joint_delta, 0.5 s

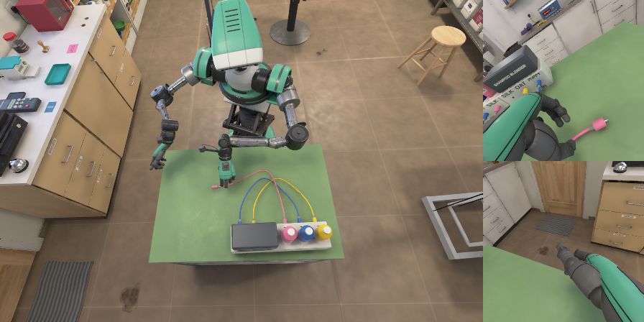R joints 77 42 -53 104 40 -92 122, 643 -170 129, 43 47 -77, 47 -85 -25, 0, tips 64 95 79, 23 80 105, 4 84 111, -13 79 106, -31 68 92. L joints 95 37 -82 106 45 -94 97, 583 102 71, 9 -7 -99, -87 -49 -4, 28, tips 15 -25 124, 24 -69 125, 6 -69 125, -10 -40 66, -22 -39 60. Torso joints 173. Base. Camera 911 400 1120, -39 -22 -89, -38 92 -6

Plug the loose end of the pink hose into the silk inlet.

Rt501500500i500500500r500500500l500500500 L464469479447460559485499t500500500i500499500m500500500r500500500l500500500 B500500500
